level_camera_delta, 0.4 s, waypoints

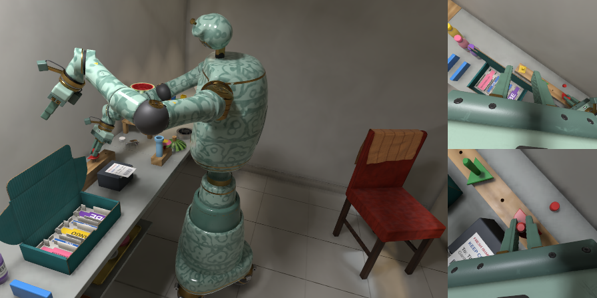R -531 769 1197, -37 86 -36, -71 -1 71, 14. L -511 425 872, -61 78 -8, -14 0 99, 34. Base. Camera 888, 5 50 87, 100 -10 0

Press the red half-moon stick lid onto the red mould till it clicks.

R505342513499540500487 L500500500 B500500500
